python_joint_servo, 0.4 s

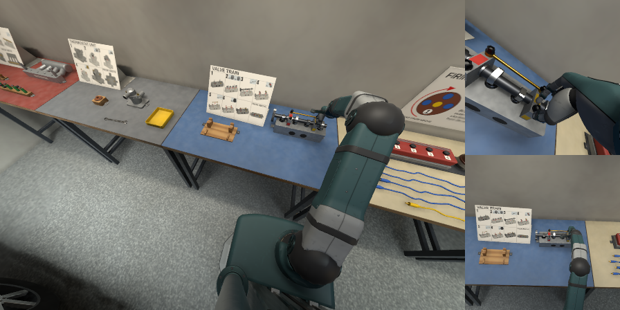R joints 11 48 78 15 0, 754 -115 136, 2 0 -100, 98 -19 2, 8, tips 12 30 125, 21 61 125, 7 45 70. Torso joints 702. Base. Camera 7 191 780, 52 14 -84, 26 -97 0
arm.servo_j([0.185, 0.843, 1.369, 0.258, 0.003])
arm.gripper.move(0.008)
arm.move_thumb(0.012, 0.030, 0.125)
arm.move_index(0.021, 0.061, 0.125)
arm.move_middle(0.007, 0.045, 0.070)
torso.move(0.702)
base.move(0.000, 0.000, 0.000)

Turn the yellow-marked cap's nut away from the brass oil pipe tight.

arm.gripper.move(0.000)
arm.move_thumb(0.011, 0.044, 0.123)
arm.move_index(0.023, 0.047, 0.123)
arm.move_middle(0.007, 0.045, 0.069)
